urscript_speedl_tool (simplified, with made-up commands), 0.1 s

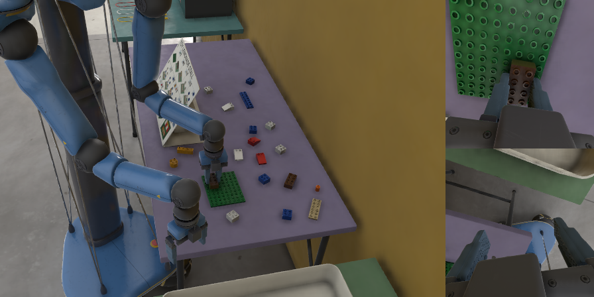R -58 1062 807, 0 100 0, -75 0 -66, 94. L 11 1177 1212, 0 100 0, -97 0 -25, 30. Base. Camera 1969, 3 65 76, 100 -4 0

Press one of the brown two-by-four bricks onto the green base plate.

right: speedl(in_tool([0.000, 0.000, 0.000, 0.00, 0.00, 0.00]), a=5)
right: rq_move(0)
left: speedl(in_tool([0.000, 0.000, 0.019, 0.00, 0.00, 0.00]), a=5)
left: rq_move(255)
set_base([0.000, 0.000, 0.00])
